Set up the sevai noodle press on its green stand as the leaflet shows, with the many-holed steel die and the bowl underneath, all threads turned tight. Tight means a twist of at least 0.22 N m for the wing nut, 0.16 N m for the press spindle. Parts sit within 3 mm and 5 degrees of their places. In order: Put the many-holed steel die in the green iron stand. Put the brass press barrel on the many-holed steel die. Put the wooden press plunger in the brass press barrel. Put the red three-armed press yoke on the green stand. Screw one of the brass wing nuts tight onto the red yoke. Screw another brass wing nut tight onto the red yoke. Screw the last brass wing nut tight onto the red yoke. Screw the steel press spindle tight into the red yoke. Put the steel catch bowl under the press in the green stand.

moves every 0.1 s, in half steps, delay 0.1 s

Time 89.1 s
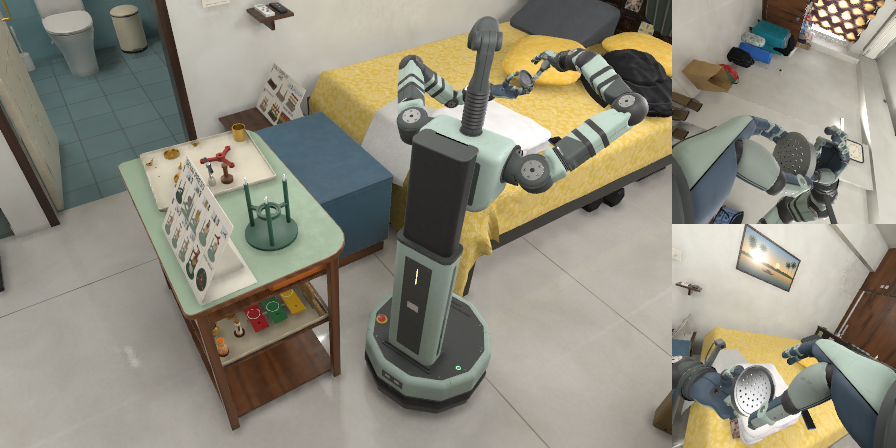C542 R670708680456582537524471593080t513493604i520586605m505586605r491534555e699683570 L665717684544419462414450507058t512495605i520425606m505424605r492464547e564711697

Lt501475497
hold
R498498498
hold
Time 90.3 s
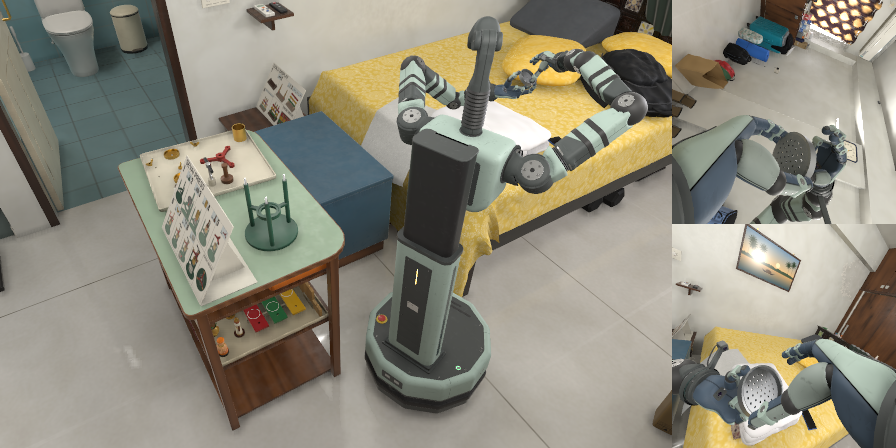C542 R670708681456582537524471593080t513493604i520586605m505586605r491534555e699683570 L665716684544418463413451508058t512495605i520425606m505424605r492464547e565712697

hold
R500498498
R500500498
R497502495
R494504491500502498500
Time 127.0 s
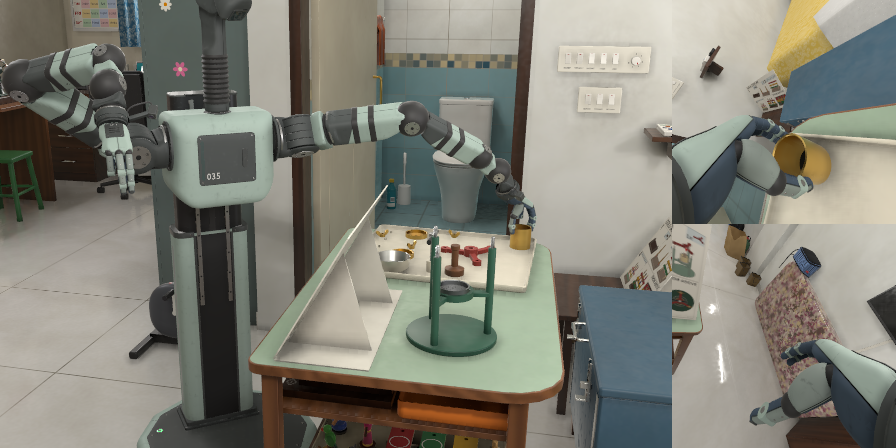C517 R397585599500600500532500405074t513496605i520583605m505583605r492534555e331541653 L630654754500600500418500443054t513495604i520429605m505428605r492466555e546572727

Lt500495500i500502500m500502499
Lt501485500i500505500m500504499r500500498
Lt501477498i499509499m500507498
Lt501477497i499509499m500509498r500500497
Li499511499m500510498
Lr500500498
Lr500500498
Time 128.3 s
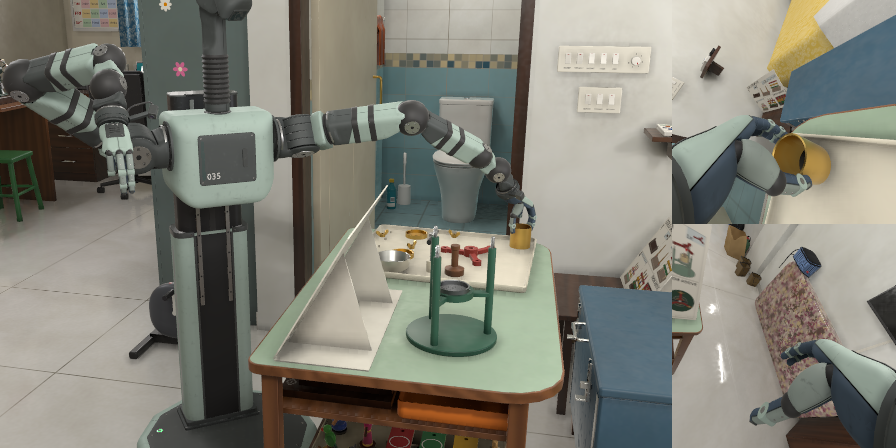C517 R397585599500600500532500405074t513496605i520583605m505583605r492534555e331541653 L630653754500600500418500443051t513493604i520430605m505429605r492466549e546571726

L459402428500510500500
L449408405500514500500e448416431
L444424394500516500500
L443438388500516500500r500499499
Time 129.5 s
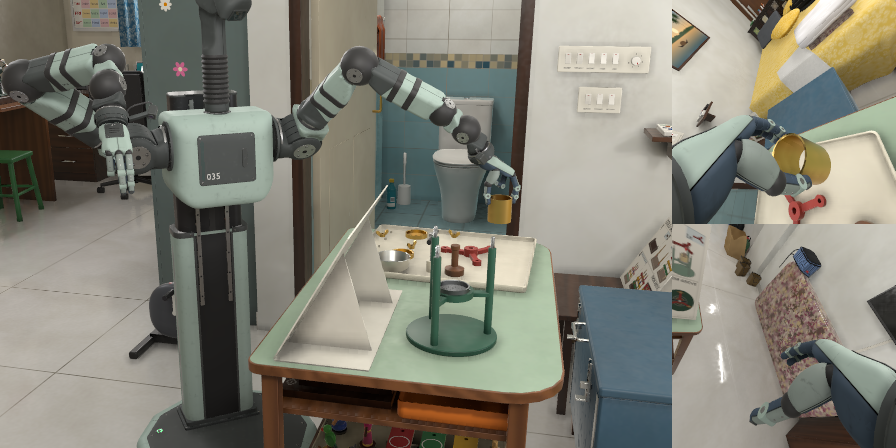C517 R397585599500600500532500405074t513496605i520583605m505583605r492534555e331541653 L600617691500600500404500472051t513493604i520430605m505429605r492464547e510536693

L439474381500518500500e444502462
L439478381499518502500e448508462
L440482379499520502500
L440484379500520500500
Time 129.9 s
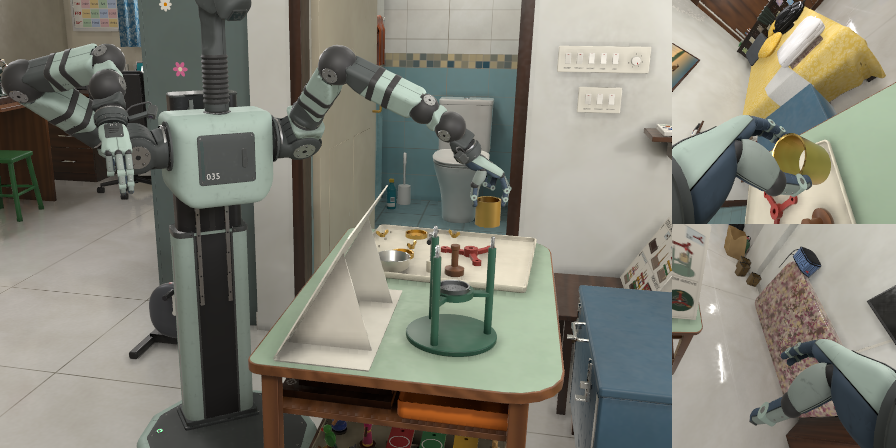C517 R397585599500600500532500405074t513496605i520583605m505583605r492534555e331541653 L587612666500600500401500485051t513493604i520430605m505429605r492464547e498535685

L440486379500518500500
L437492379500518500500
L440498379500518500500
L440508382500518500500
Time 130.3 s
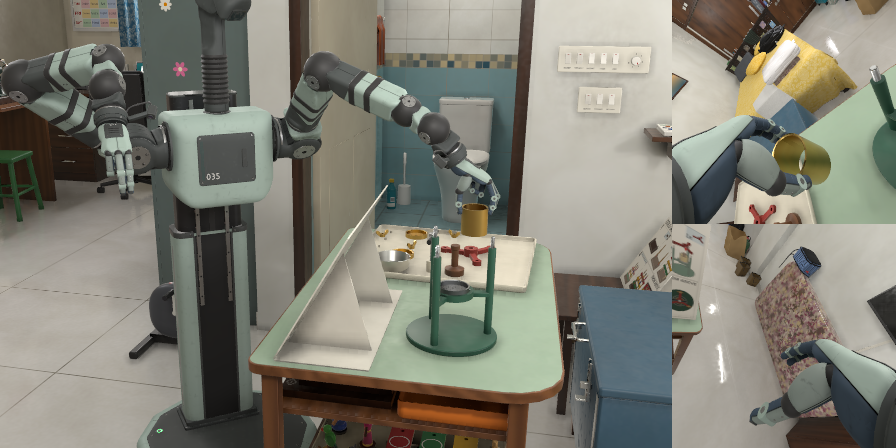C517 R397585599500600500532500405074t513496605i520583605m505583605r492534555e331541653 L575609640500600500400500498051t513493604i520430605m505429605r492464547e491539679

L444516387497518501500
L452530404497516501500
L463542426500512500500
L477546455500506500500
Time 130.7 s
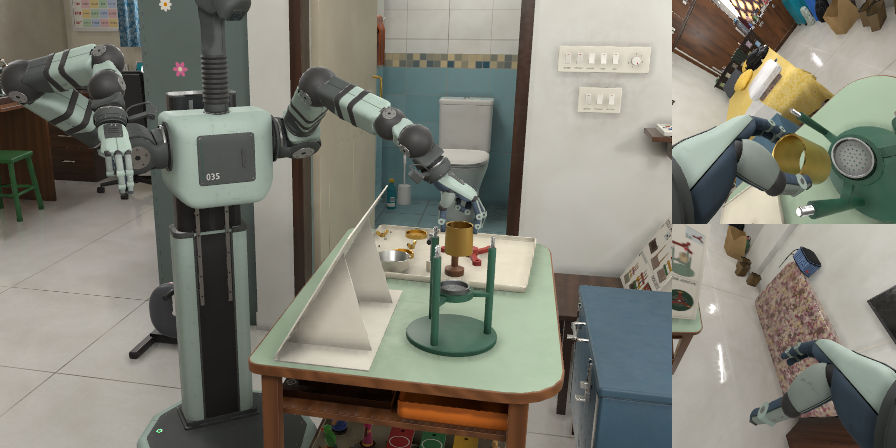C517 R397585599500600500532500405074t513496605i520583605m505583605r492534555e331541653 L563613616500600500401500511051t513493604i520430605m505429605r492464547e489547673

L487542479
L496528495497502501500
L499516502
hold
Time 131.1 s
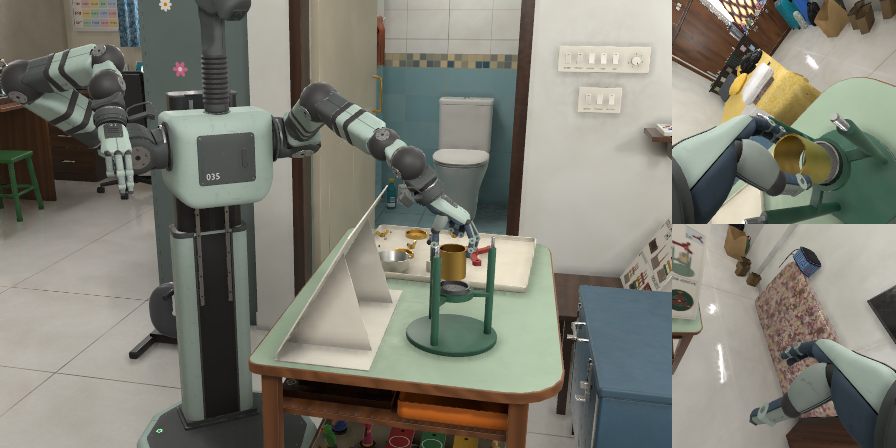C517 R397585599500600500532500405074t513496605i520583605m505583605r492534555e331541653 L560622609500600500401500514051t513493604i520430605m505429605r492464547e490554669

hold
L501498503
hold
hold
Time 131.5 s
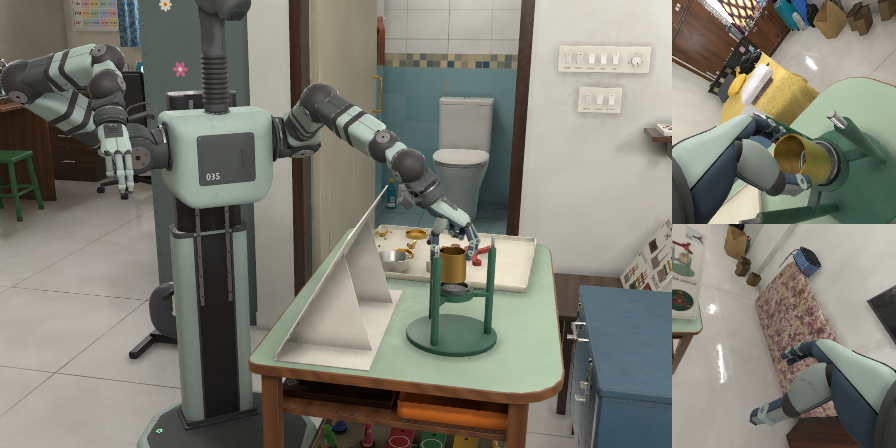C517 R397585599500600500532500405074t513496605i520583605m505583605r492534555e331541653 L560623609500600500401500514051t513493604i520430605m505429605r492464547e490555669

hold
L501496506
L503496507
hold
hold
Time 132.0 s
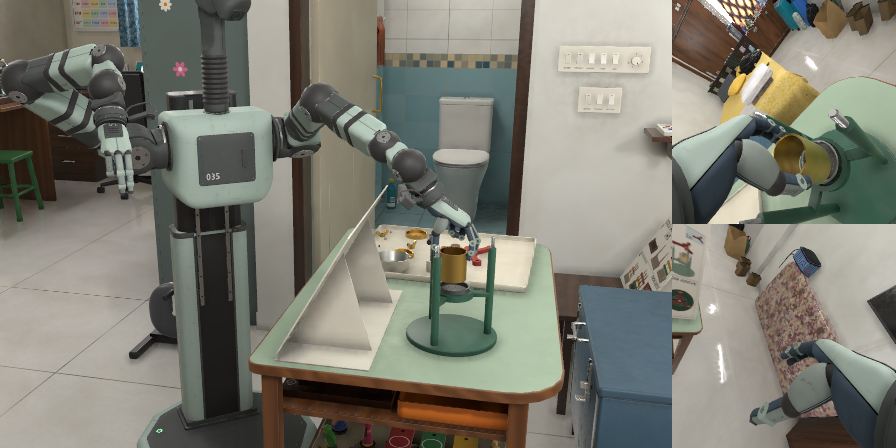C517 R397585599500600500532500405074t513496605i520583605m505583605r492534555e331541653 L560623609500600500401500514051t513493604i520430605m505429605r492464547e490555669

hold
L499498504
hold
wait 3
L500498500
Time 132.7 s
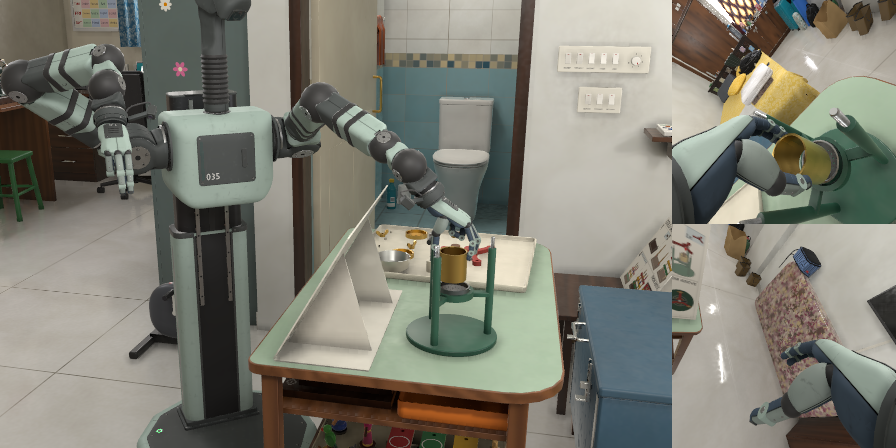C517 R397585599500600500532500405074t513496605i520583605m505583605r492534555e331541653 L560623609500600500401500514051t513493604i520430605m505429605r492464547e490554669

L501500498
L502504497
L504506498
L503506499
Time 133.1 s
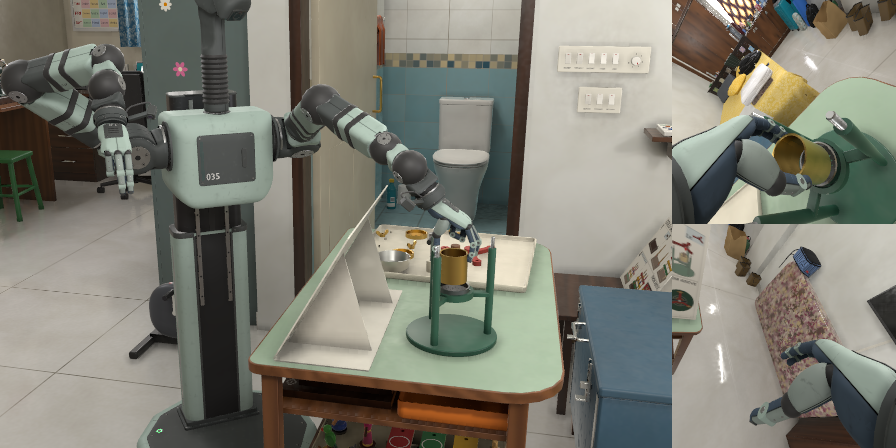C517 R397585599500600500532500405074t513496605i520583605m505583605r492534555e331541653 L561624608500600500401500515051t513493604i520430605m505429605r492464547e490555669

L502504501
L501504503
L501504503
L501504503
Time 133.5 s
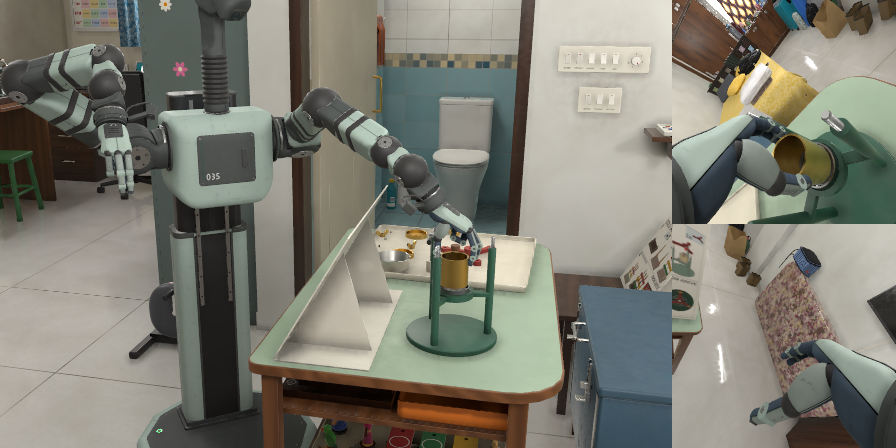C517 R397585599500600500532500405074t513496605i520583605m505583605r492534555e331541653 L561626608500600500401500514051t513493604i520430605m505429605r492464547e491557668

L499506504
L499506504
L498504503
L499504502
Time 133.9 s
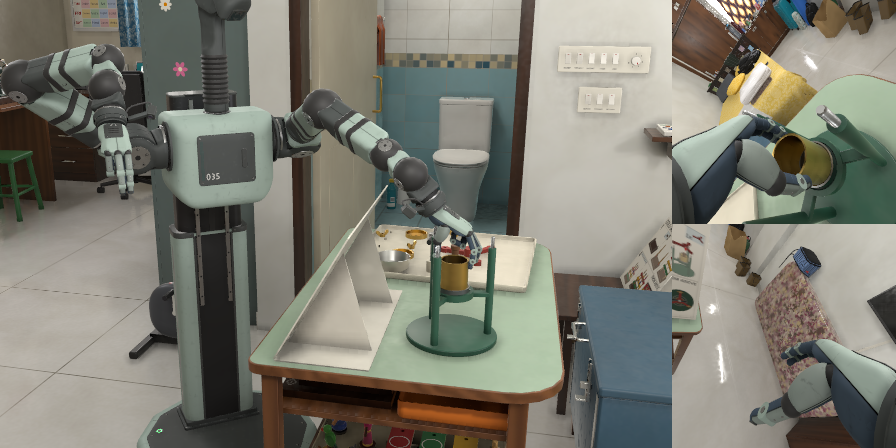C517 R397585599500600500532500405074t513496605i520583605m505583605r492534555e331541653 L561628608500600500401500514051t513493604i520430605m505429605r492464547e491558668

L499504504
L501504506
L499502504
L501502503
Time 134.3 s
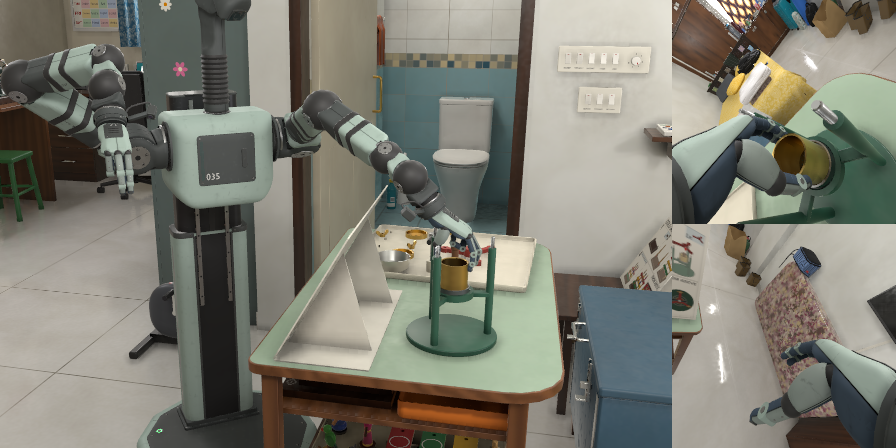C517 R397585599500600500532500405074t513496605i520583605m505583605r492534555e331541653 L561629608500600500401500514051t513493604i520430605m505429605r492464547e491558668

L501502503
hold
Lt502479498i498511499m500510499r500499500
hold
L499502504
hold
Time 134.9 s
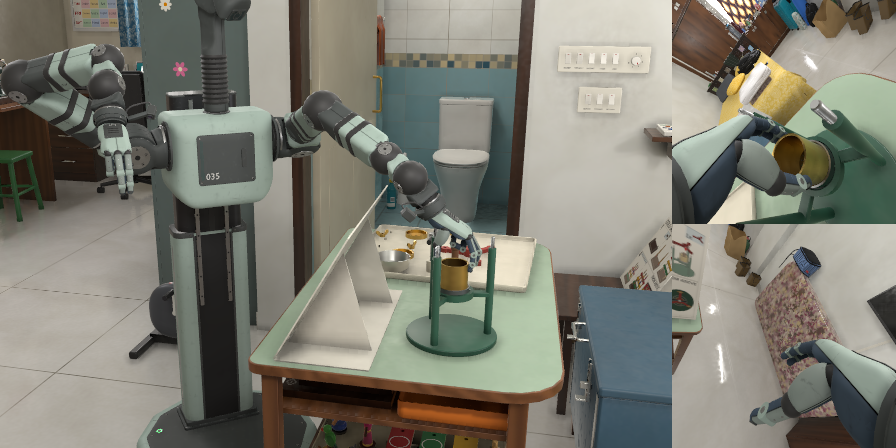C517 R397585599500600500532500405074t513496605i520583605m505583605r492534555e331541653 L561629608500600500401500514051t512493604i520430605m505429605r492464547e492559668

hold
L501506503t501488499i499506499m500506499
Lt500499500i500501500m500501500
Lt500501500i500499500m500499500
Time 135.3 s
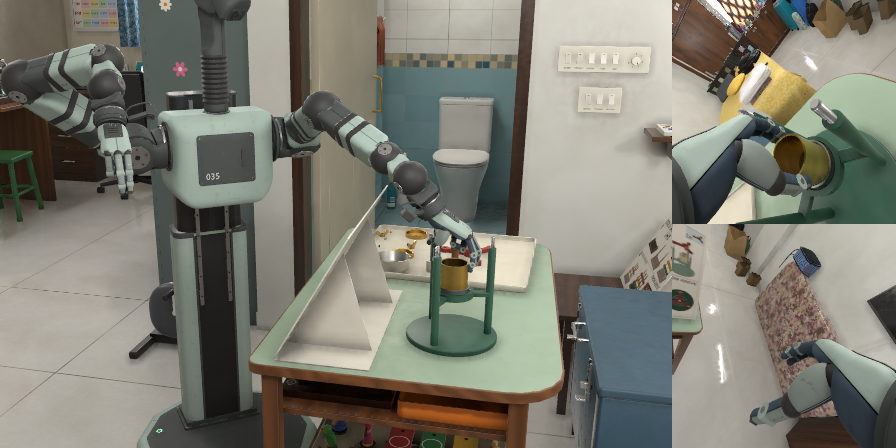C517 R396585599500600500532500405074t513496605i520583605m505583605r492534555e331541653 L561629608500600500401500515052t513494604i519429605m505429605r492463547e491559668

hold
Lt500501500i500499500m500499500
Li500499500m500499500
Lt500504500i500495500m500495500
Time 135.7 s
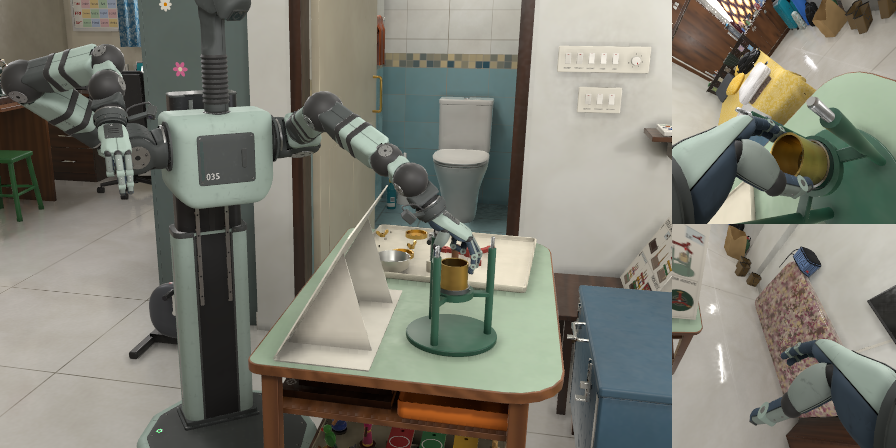C517 R397585599500600500532500405074t513496605i520583605m505583605r492534555e331541653 L561630608500600500401500514056t513496604i520428605m505428605r492463547e492559668

Lt500507500i500492500m500492500r500502503
Lt500505500r500502505
Lr500502506
L501494503t500498500i500503500m500502500r500501506
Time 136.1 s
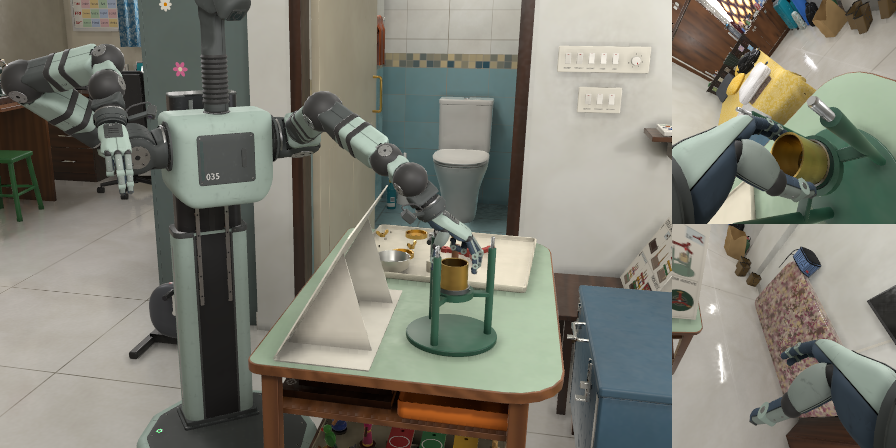C517 R397585599500600500532500405074t513496605i520583605m505583605r492534555e331541653 L561630608500600500401500514069t513502604i520420605m505420605r492465551e492559668

L499468504t500494500i500508500m500507500
L500434510t500491500i500510500m500510500
L502404528498498499500t500489500i500511500m500511500
L507392553500494500500t500488500i500506500m500511500
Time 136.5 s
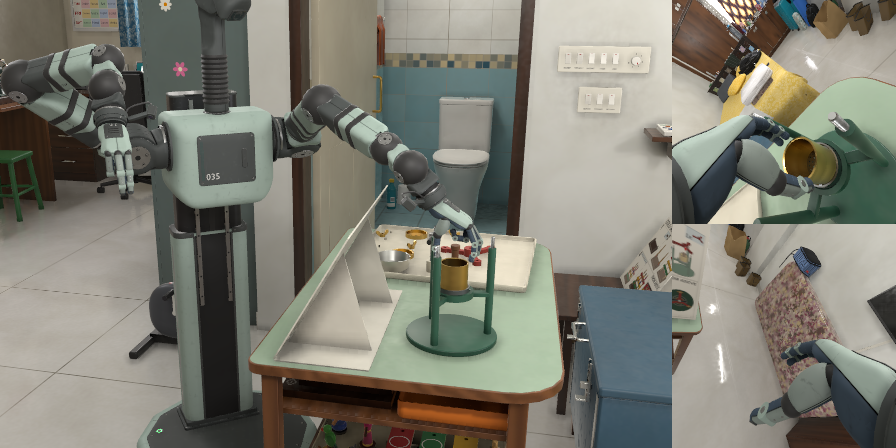C517 R397585599500600500532500405074t513496605i520583605m505583605r492534555e331541653 L561622609500600500401500514054t513495604i520429605m505428605r492466556e491555669

L513408587500490500500t500496500i500505500m500505500
L520440613500488500500t500496500i500504500m500504500e472434541
L521476628500488500500t500501500i501500500m500501500e472446537
L521500633500488500500t500495499i500502500m500504499r500500499
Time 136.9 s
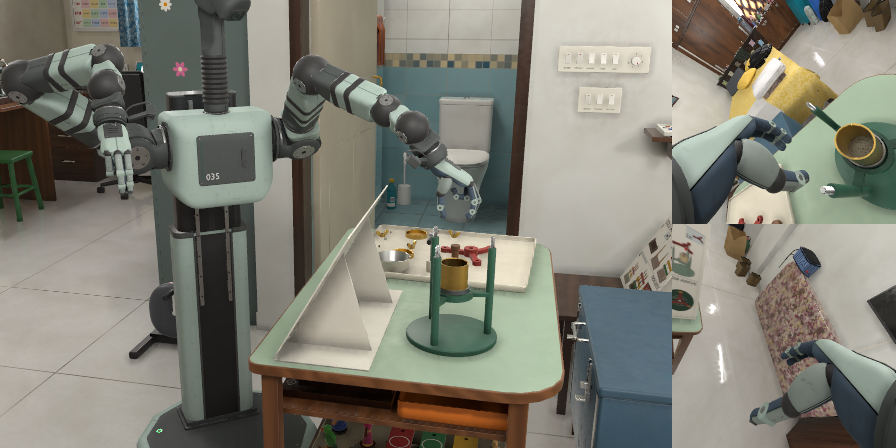C517 R396585599500600500532500405074t513496605i520583605m505583605r492534555e331541653 L564605628501600499400501507039t513487605i520435605m505436606r492466556e486540677

L522520634502486501500t500499500i500501500m500501500r500500499
L522532634502486501500t500498500i500501500m500501500r499500500
L520542630502486501500t500492499i500504500m500503499r500500499
L520548627500486500500t500499500i500501500m500499500r500500501
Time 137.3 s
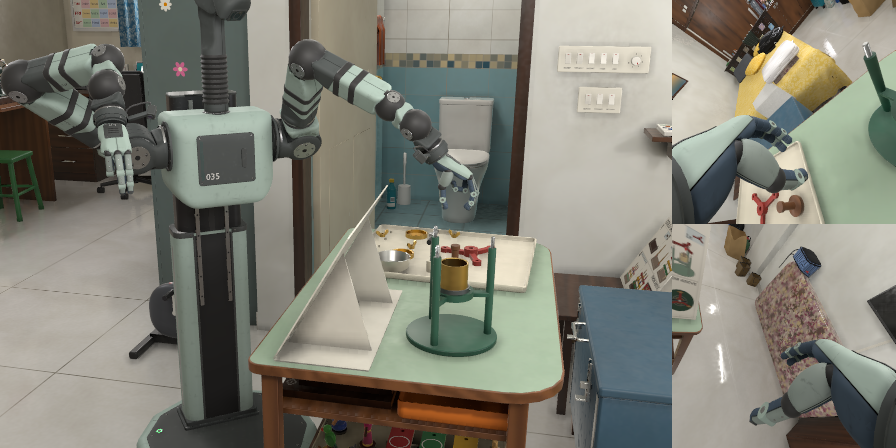C517 R397585599500600500532500405074t513496605i520583605m505583605r492534555e331541653 L568610655500600500400500498036t513485604i520436605m505438605r491466555e483532684

L521554626500488500500
L520558623500488500500r500500501e540504505
L519564617500488500500
L517568606500488500500
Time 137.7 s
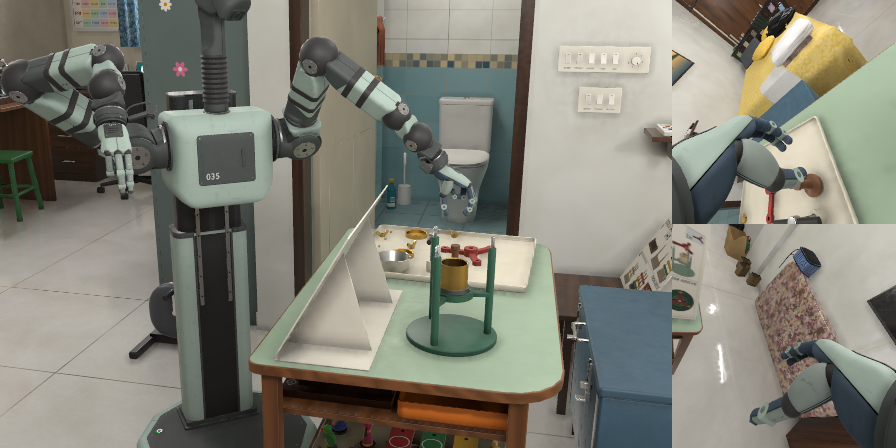C517 R397585599500600500532500405074t513496605i520583605m505583605r492534555e331541653 L572622680500600500401500489034t513484604i520437605m505437605r491466556e489530687

L514568589500490500500
L512564571500492500500
L506556548
L502544528
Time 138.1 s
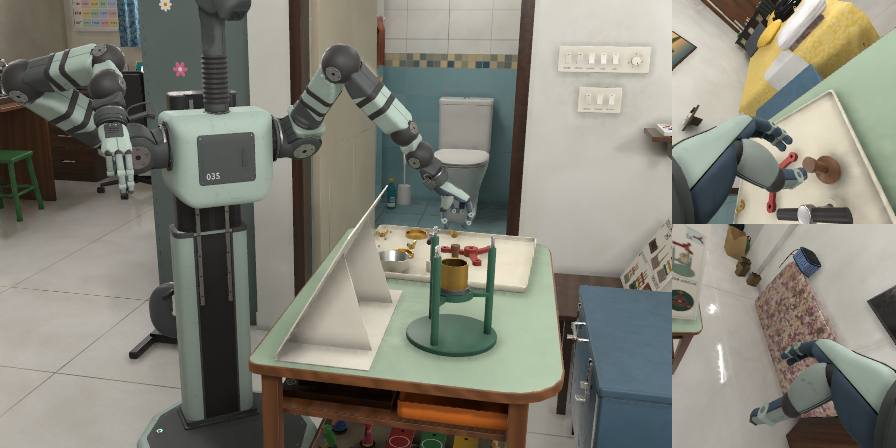C517 R397585599500600500532500405074t513496605i520583605m505583605r492534555e331541653 L575636698500600500402500483035t512484604i520437605m505437605r491466556e501535688

L499528512
L499516504
L500506500
L500502500500498500500
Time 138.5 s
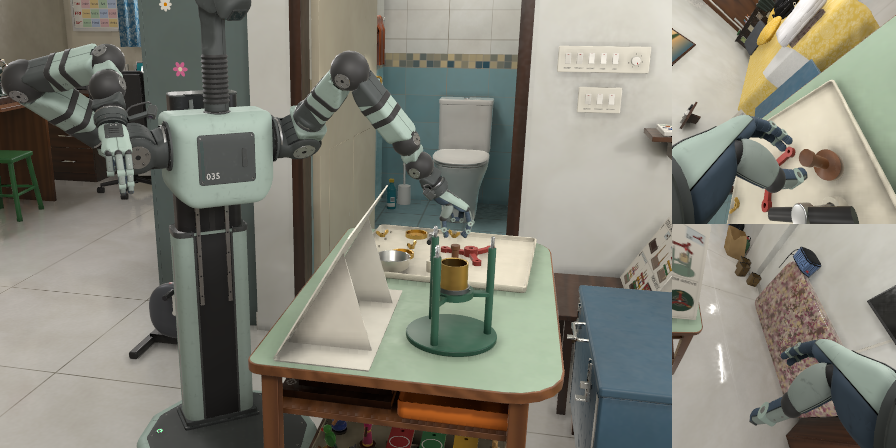C517 R397585599500600500532500405074t513496605i520583605m505583605r492534555e331541653 L575641700500600500402500483035t513484604i520437605m505437605r491466556e506539687

hold
hold
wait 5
L497500501
hold
